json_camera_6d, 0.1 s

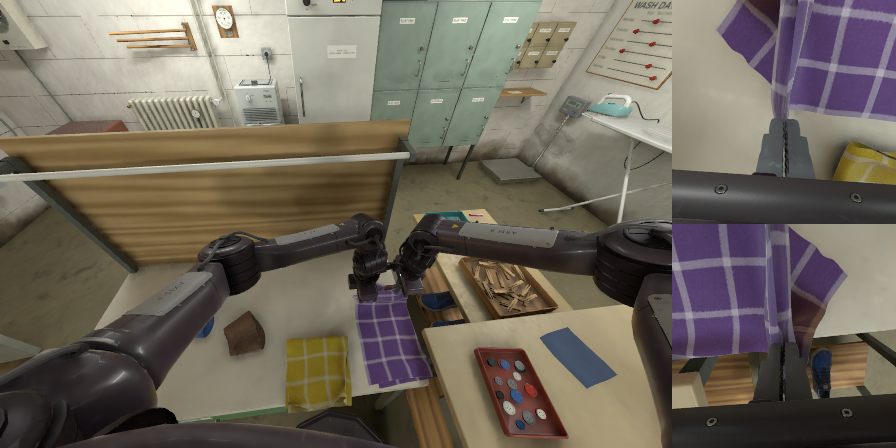R 202 205 712, -1 64 77, -13 -77 63, 2. L 78 219 699, -2 64 77, 13 76 -64, 2. Base. Head 9 45. Camera 1550, 0 -71 -71
{"right": {"position": [0.202, 0.205, 0.712], "rotation": [-0.991, 0.091, -0.094, -0.130, -0.766, 0.629], "gripper": 0.002}, "left": {"position": [0.078, 0.219, 0.699], "rotation": [0.991, -0.090, 0.098, 0.132, 0.760, -0.636], "gripper": 0.002}, "base": [0.000, 0.000, 0.000], "head": [0.149, 0.779]}

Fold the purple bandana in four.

{"right": {"position": [0.202, 0.205, 0.713], "rotation": [-0.991, 0.091, -0.093, -0.130, -0.766, 0.629], "gripper": 0.003}, "left": {"position": [0.078, 0.219, 0.700], "rotation": [0.991, -0.090, 0.098, 0.132, 0.764, -0.631], "gripper": 0.003}, "base": [0.000, 0.000, 0.000], "head": [0.149, 0.779]}
